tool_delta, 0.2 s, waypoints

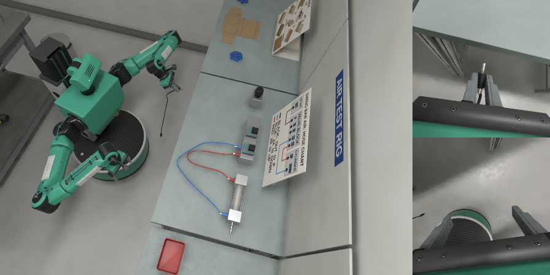R -347 1372 502, 12 99 -6, -46 1 -89, 110. L -76 1298 1002, 62 78 -11, -18 1 -98, 14. Base. Camera 2177, 7 89 46, 100 -7 0

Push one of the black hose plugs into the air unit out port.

R500500500 L538506460498508502486 B500500500
